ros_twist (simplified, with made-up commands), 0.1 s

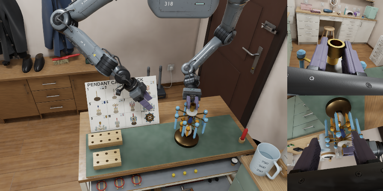R 247 -154 300, 1 62 -79, -100 2 0, 60. L 234 73 262, 99 -15 -1, -15 -99 -1, 29. Base. Camera 1083 -220 1016, -78 4 -63, 3 100 2

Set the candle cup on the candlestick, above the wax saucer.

right_twist: {linear: {x: 0.000, y: 0.000, z: 0.000}, angular: {x: 0.00, y: 0.00, z: 0.00}}
right_gripper: {position: 0.060}
left_twist: {linear: {x: -0.005, y: 0.008, z: -0.001}, angular: {x: -0.02, y: -0.09, z: -0.01}}
left_gripper: {position: 0.043}
cmd_vel: {linear: {x: 0.000, y: 0.000}, angular: {z: 0.00}}
